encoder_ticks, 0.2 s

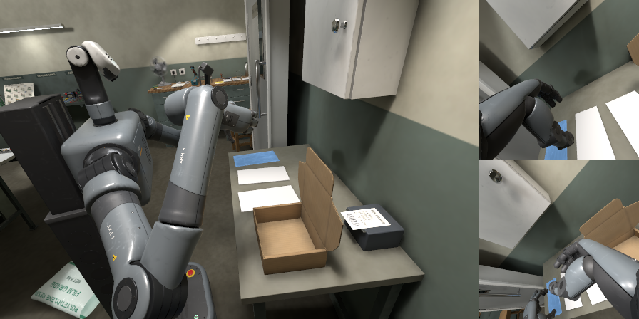R joints 20 68 23 134 -96 72 -59, 442 -129 406, 35 92 -20, 81 -40 -43, 28, tips 16 25 124, 26 69 125, 6 69 124, -15 70 121. L joints 36 39 -37 142 10 -107 61, 499 99 238, 34 0 -94, -94 -3 -34, 66, tips 17 -6 123, 27 -88 125, 6 -88 125, -13 -41 67. Torso joints 565. Base. Camera 260 -740 589, 23 85 -47, 95 -30 -8
2273,2821,2305,3569,957,2870,1380,28,16,25,124,26,69,125,6,69,124,-15,70,121,2462,2488,1631,3666,2159,834,2740,66,17,-6,123,27,-88,125,6,-88,125,-13,-41,67,565,0,0,2048

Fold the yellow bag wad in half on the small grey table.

2276,2823,2302,3568,956,2869,1382,28,16,24,124,25,69,125,6,69,124,-15,70,121,2460,2489,1633,3666,2159,836,2740,66,17,-6,123,27,-88,125,6,-88,125,-13,-41,67,565,-27,1,1979
